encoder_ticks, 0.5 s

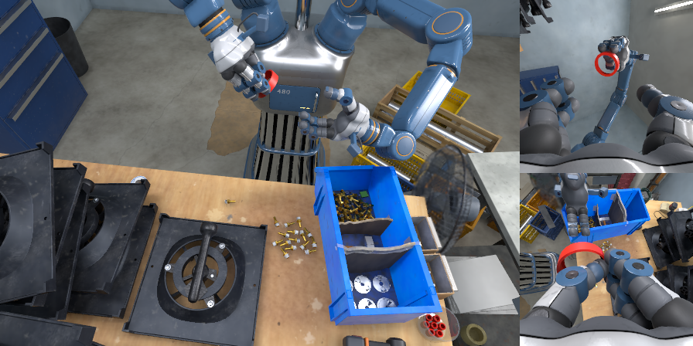R joints 10 30 24 74 4 59 12, 585 -83 450, 28 60 -75, 96 -19 21, 0, tips 0 -8 115, 15 7 119, -15 7 119. L joints 34 66 41 78 58 78 51, 560 50 375, 0 -90 43, 0 43 90, 75, tips 0 50 116, 15 -48 118, -15 -48 118. Torso joints 230. Camera 1078 -18 879, -55 -7 -83, -12 99 0
2157,2385,2320,2890,2091,2720,2182,0,0,-8,115,15,7,119,-15,7,119,2434,2801,2516,2941,2704,2938,2630,75,0,50,116,15,-48,118,-15,-48,118,230

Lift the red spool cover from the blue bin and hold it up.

2157,2386,2321,2890,2092,2721,2180,0,0,-3,112,14,0,115,-15,2,116,2345,2943,2616,2933,2816,2913,2506,76,0,50,116,15,-49,117,-15,-49,117,230
